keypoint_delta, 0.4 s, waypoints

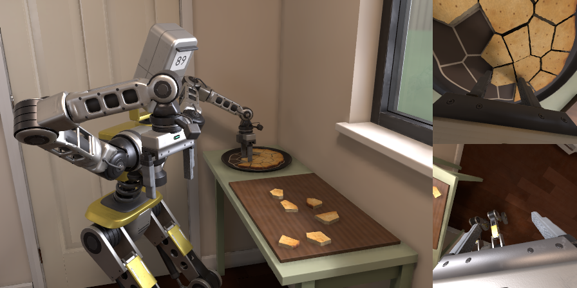R -104 333 769, 0 100 0, -58 0 -81, 110. L 134 621 1724, 3 100 -8, 35 -9 -93, 57. Base. Camera 650, -1 31 95, 100 2 0

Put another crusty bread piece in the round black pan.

L501491498
